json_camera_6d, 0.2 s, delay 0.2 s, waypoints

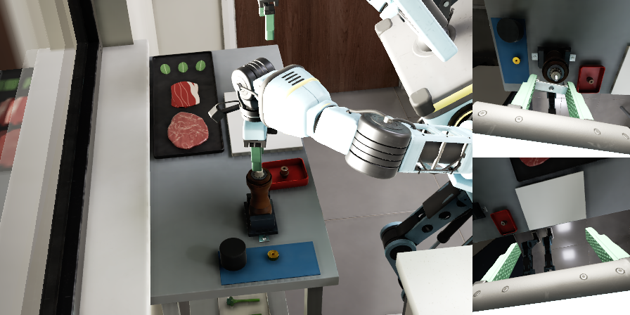R 76 -338 1811, 4 76 64, -10 -64 76, 110. L 48 -1 1593, 5 76 65, 10 -65 75, 48. Camera 1235, -5 -76 -65
{"right": {"position": [0.076, -0.338, 1.811], "rotation": [-0.994, 0.095, -0.050, -0.099, -0.638, 0.764], "gripper": 0.110}, "left": {"position": [0.048, -0.001, 1.593], "rotation": [-0.994, -0.026, 0.110, 0.101, -0.650, 0.753], "gripper": 0.048}}

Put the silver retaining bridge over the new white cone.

{"right": {"position": [0.076, -0.337, 1.811], "rotation": [-0.994, 0.103, -0.043, -0.099, -0.640, 0.762], "gripper": 0.110}, "left": {"position": [0.048, -0.003, 1.603], "rotation": [-0.993, -0.029, 0.110, 0.102, -0.654, 0.750], "gripper": 0.038}}
